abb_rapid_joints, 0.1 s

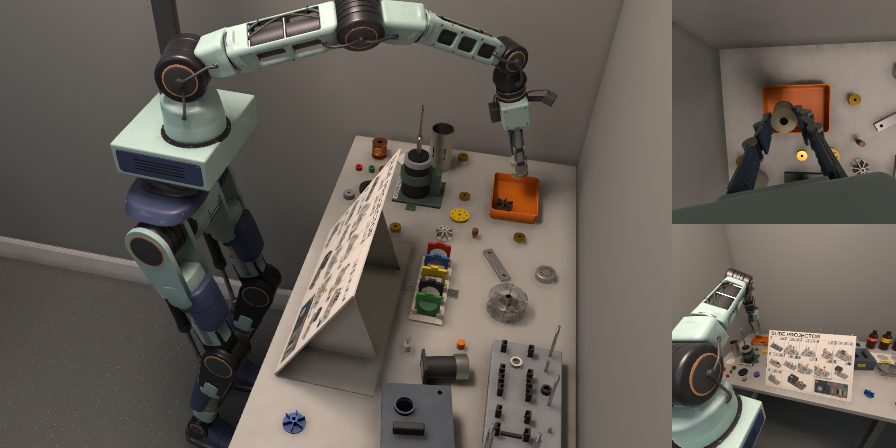R joints -12 68 26 53 -32 51 22, 706 290 115, 24 8 -97, 29 -96 -1, 39. Torso joints 427. Base. Camera 697 -1123 1109, -22 71 -66, 95 30 0
MoveAbsJ [-12.5,67.8,26.3,52.8,-32.4,50.7,21.5], vmax, fine, tool0;
g_MoveTo 38.6;
Set_torso [427.0];
Set_base [0.0,0.0,0.0];

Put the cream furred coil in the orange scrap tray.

MoveAbsJ [-12.5,68.0,26.4,52.6,-32.4,50.7,21.1], vmax, fine, tool0;
g_MoveTo 29.5;
Set_base [0.1,0.2,0.0];
